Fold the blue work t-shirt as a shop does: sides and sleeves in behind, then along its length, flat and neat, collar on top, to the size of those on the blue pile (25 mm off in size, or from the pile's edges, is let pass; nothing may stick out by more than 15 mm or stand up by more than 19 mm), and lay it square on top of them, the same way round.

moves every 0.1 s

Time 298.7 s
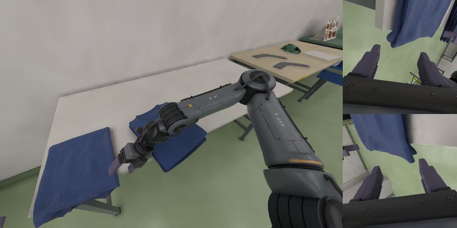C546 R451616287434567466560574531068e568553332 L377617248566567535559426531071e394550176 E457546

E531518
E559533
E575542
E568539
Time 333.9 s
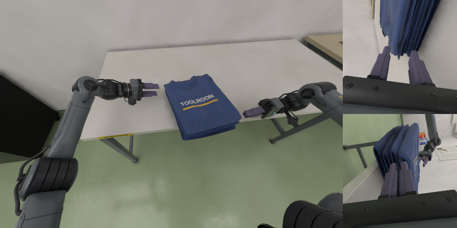C557 R585612321404521483479402496009e648574257 L482606355587534535469594488036e420587256 E477557

R500500501500500500500
hold
hold
hold
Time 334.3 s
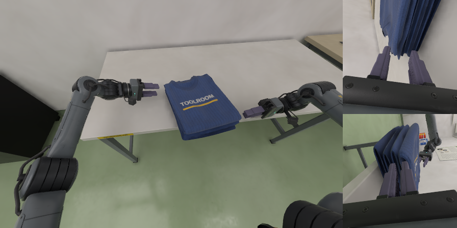C557 R585612321404521483479402496010e648574257 L482606355587534535469594488036e420587256 E477557

hold
R500499500500500500503 L502494504500501500500
L505488508500503500500
R500500501500500500494 L508484510500504500500
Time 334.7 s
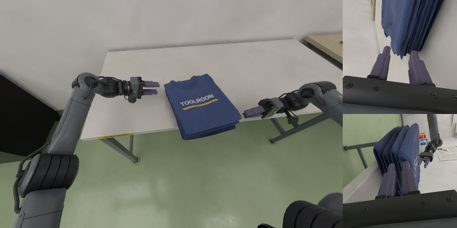C557 R585612321404521483479402496013e648574257 L483604357588534533468594488036e423582259 E477557

L509484509499504500500e530462514
L511486507500504500500
L512489504500504501500
R500500499 L517494499
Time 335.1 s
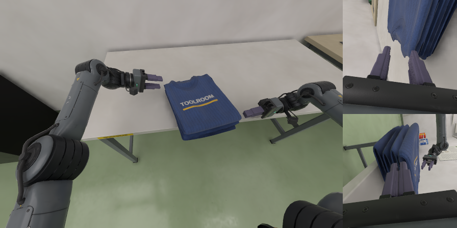C557 R585612321404521482479402496004e648574258 L488598360590534527468594490036e436568264 E477557

L523499495500501500500
L527501489e484526496
Re501496499 L527500485e477536493
L520499486e484530493
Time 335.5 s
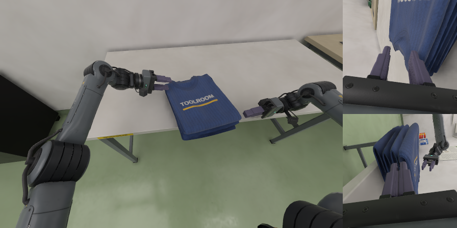C557 R585612321404521483480402496004e648573257 L499597355590534526467594490036e432577262 E477557

L515499490
L509501495
L504504498
L501508499
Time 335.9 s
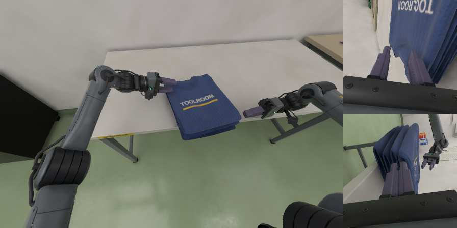C557 R585612321404521482479402496004e648573257 L503598353590534527467594490036e430583261 E477557

L501509499
L501509499
L501508500
L500507500
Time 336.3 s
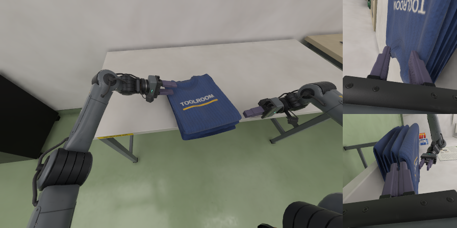C557 R585612321404521482479402496004e648573257 L504602352590534526467594490036e430585261 E477557

L500507500
L500506500
L500505500
hold
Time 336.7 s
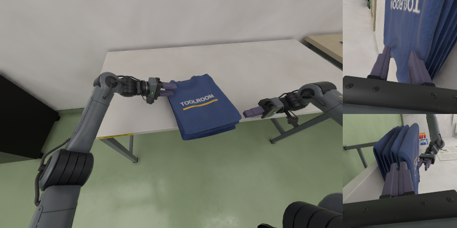C557 R585612321404521482479402496004e648573257 L504604352590534526468594490036e430586260 E477557

hold
hold
L500502500
L500503500
hold
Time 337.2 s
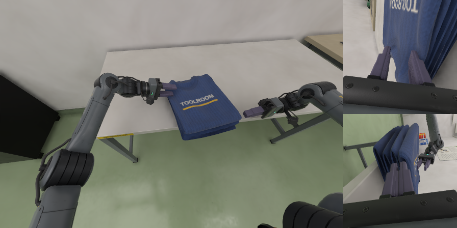C557 R585612321404521482479402496004e648573257 L504605352590534526468594490035e430586260 E477557

hold
hold
L500503500
L500504500
hold
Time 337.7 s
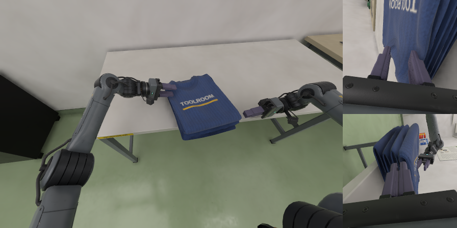C557 R585612321404521482479402496004e648573257 L504605352590534526468594491035e430586260 E477557

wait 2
L500499499
L500494499
L500488499
L499482497
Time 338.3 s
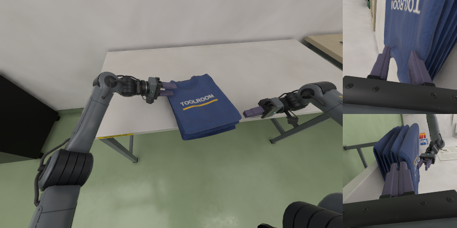C557 R585612321404521482479402496004e648573257 L504603352590534526468594490036e430585260 E477557

L496482492
L494486487
L497492481
L500496480
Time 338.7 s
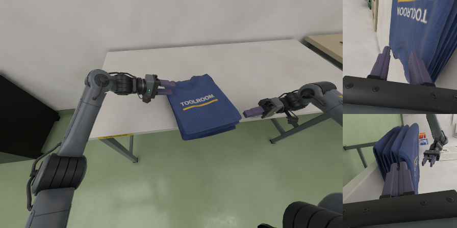C557 R585612321404521482479402496004e648573257 L502597348590534527467594490036e424589258 E477557

L501499487
L500499495
L500499500
hold
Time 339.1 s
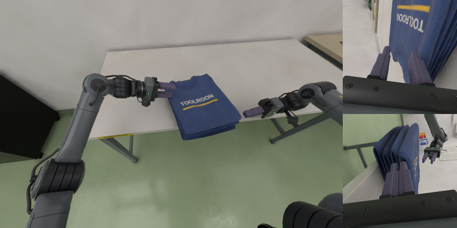C557 R585612321404521482479402496004e648573257 L502596343590534527467594490036e422592256 E477557

L500500499
L501499494
L501499489
L501498484
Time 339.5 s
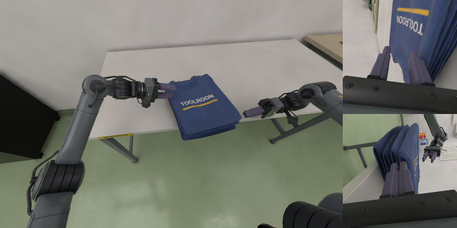C557 R585612321404521482479402496004e648573257 L502596341590534526467594490036e421594255 E477557

L502497481
L503498479
L503498477
L503498475
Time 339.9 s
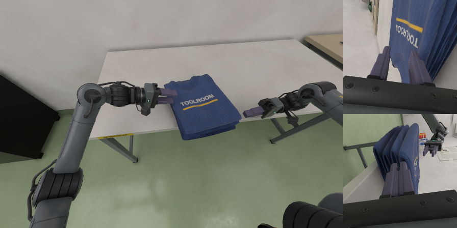C557 R585612321404521482479402496004e648573257 L504595332590534527467594490036e417600250 E477557

L503498474e489513487
L504499473
L504500472
L505501472
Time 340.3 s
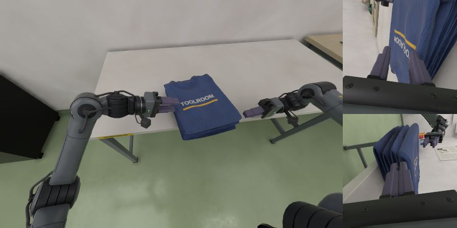C557 R585612321404521482479402496004e648573257 L505594320590534527467594490036e413607245 E477557

L505500472
L506500473
L506501474
L506502476
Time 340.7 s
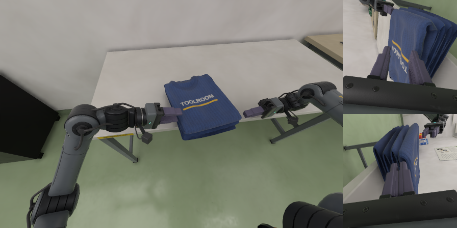C557 R585612321404521482479402496004e648573257 L507594308590534527467594490036e411612240 E477557

L505502478
L505501481
L504501484
L503501491
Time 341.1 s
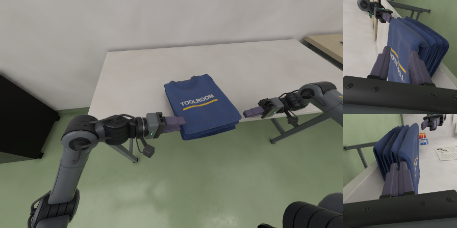C557 R585612321404521482479402496004e648573257 L510595299590534527467594490036e410616236 E477557

L501500497
hold
hold
L506500502
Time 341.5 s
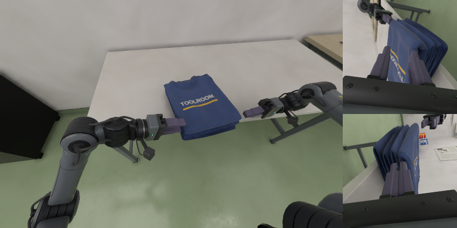C557 R585612321404521482479402496004e648573257 L510595298590534526467594490036e410616236 E477557

L512501503
L516501504
L516501505
L515501504
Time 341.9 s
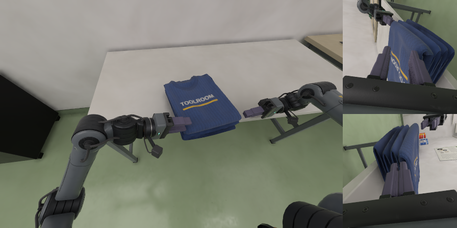C557 R585612321404521482479402496004e648573257 L516595300590534526467594490036e414616239 E477557

L511501503
L507502502
L504504502
L503506501
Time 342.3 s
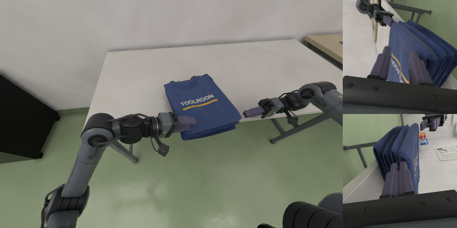C557 R585612321404521482479402496004e648573257 L520596301590534526467594490036e417617240 E477557

L503508500
L502509500
L501509501
L500508501
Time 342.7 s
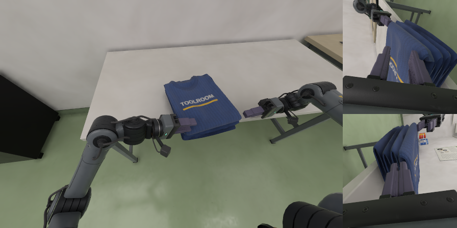C557 R585612321404521482479402496004e648573257 L521600301590534526467594490036e417619239 E477557

L500507500
L500507500
L500507500
L500507500
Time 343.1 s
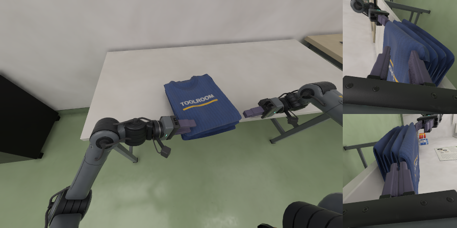C557 R585612321404521482479402496004e648573257 L521603301590534526467594490036e417620238 E477557

L500506500
L500504500
L500503500
hold
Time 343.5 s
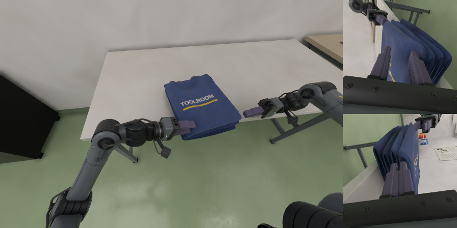C557 R585612321404521482479402496004e648573257 L521605301590534526468594490035e417621237 E477557

L500502499
hold
hold
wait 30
L500497500
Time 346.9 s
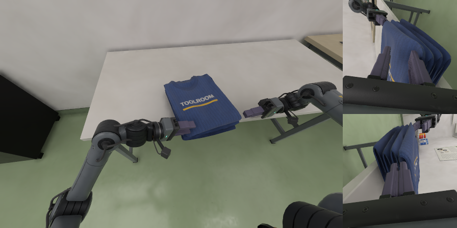C557 R585612321404521482479402496004e648573257 L521605301590534526468594490035e417621237 E477557

L500494500
L500491500
L500489500
L500488500
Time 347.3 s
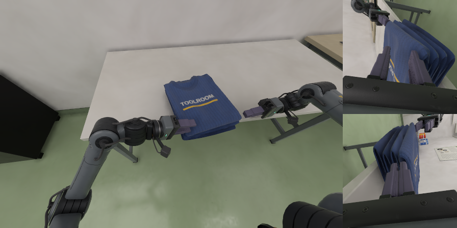C557 R585612321404521482479402496004e648573257 L521602301590534526467594490036e417619238 E477557

L500488500
L500488500
L501490500
hold
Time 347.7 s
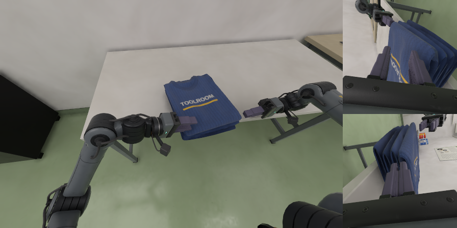C557 R585612321404521482479402496004e648573257 L521597301590534526467594490036e418617241 E477557

L500498500
hold
hold
L498501507
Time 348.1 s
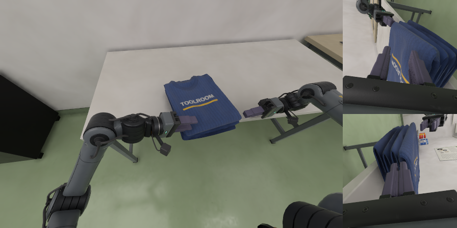C557 R585612321404521482479402496004e648573257 L521596301590534526467594490036e418616241 E477557

L496501514
L494501518
L494501519
L494502517
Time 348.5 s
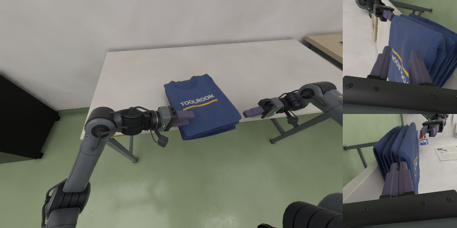C557 R585612321404521482479402496004e648573257 L519597307590534526467594490036e418614243 E477557

L495503514
L497504509
L499505505
L499509502
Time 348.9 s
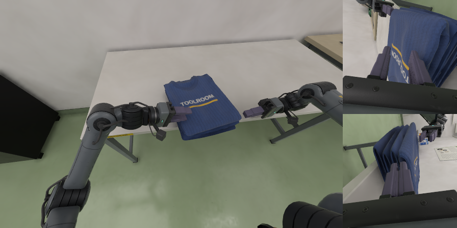C557 R585612321404521482479402496004e648573257 L517598313590534526467594490036e418613244 E477557

L500512500
L500512500
L500511500
L500509500
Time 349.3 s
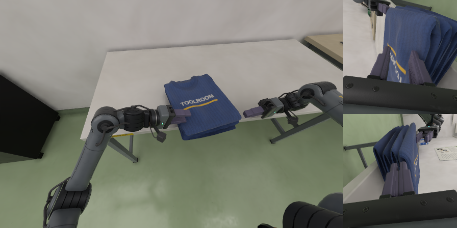C557 R585612321404521482479402496004e648573257 L517603313590534526467594490036e418616242 E477557

L500507500
L500505500
L500504500
hold
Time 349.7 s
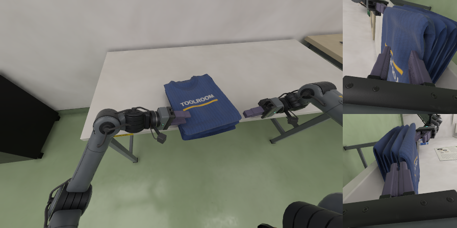C557 R585612321404521482479402496004e648573257 L517605313590534526468594490035e418617241 E477557

hold
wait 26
L500498500
L500495500
L500491500
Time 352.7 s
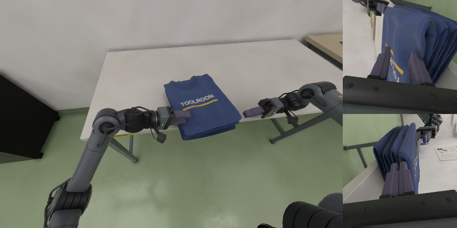C557 R585612321404521482479402496004e648573257 L517604313590534526467594490036e418616242 E477557

L500487500
L500486500
L500487500
L500492500
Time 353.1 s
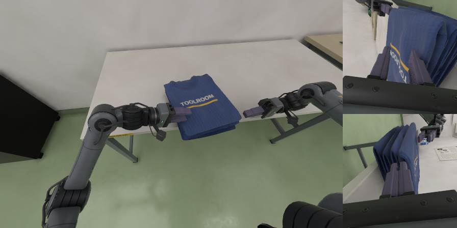C557 R585612321404521482479402496004e648573257 L517599313590534526467594490036e418613244 E477557

hold
hold
hold
hold
R497494499500499498504
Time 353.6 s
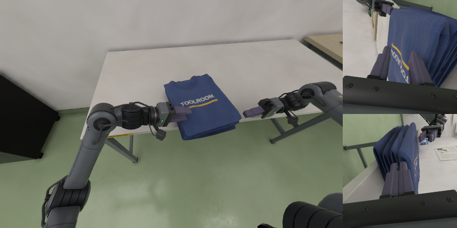C557 R585612321404521482479402497004e648573257 L517598313590534526467594490036e418613244 E477557

R495487498501499496506
R494485498501499496500e502495496
R494485498501498496508e501492499
R494486498501498495500e500493500 L500500500
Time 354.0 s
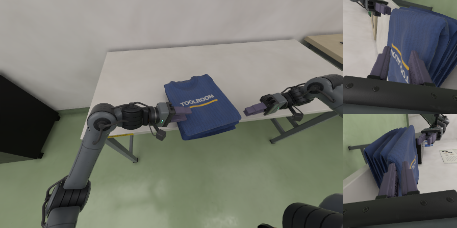C557 R583605320406528480473404494012e649571256 L517598313590534526467594490036e418613244 E477557

R493487498501499496500e501496498 L500499501
R490490497501499498500e502497495 L498499506
R486496496500499498500e503497493 L496501512
R483499494e503502492 L495500516
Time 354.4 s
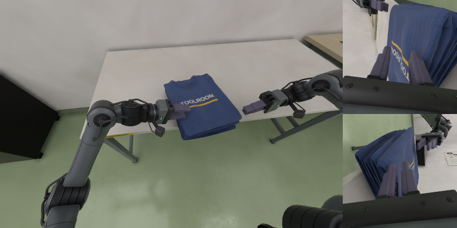C557 R577601318408532479468405493012e649569254 L516597317590534526467594490036e419611245 E477557

R482498494 L494498518
R484498496501501499500 L495500517
R487500496 L496501514
R492501497500500499500 L497501509
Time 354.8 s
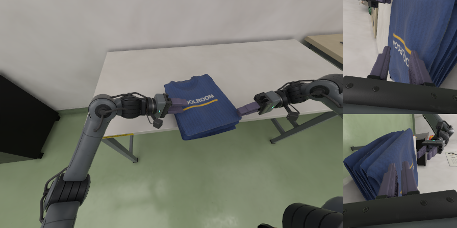C557 R571601316408533480467406493012e650571251 L514598323590534526467594490036e420608248 E477557

R496503498500500499500 L498503504
R499506500 L500507501
R500510500 L500511500
R500512499 L500512500
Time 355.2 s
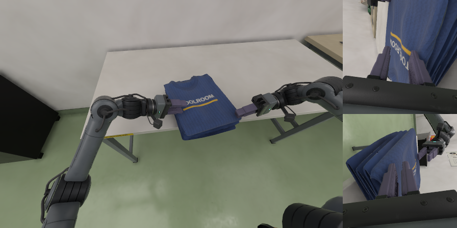C557 R570605316408534480467406493012e650571251 L513601324590534526467594490036e420609247 E477557

R500512499 L500511500
R500509500 L500509500
R500506501 L500507500
R500505500 L500505500
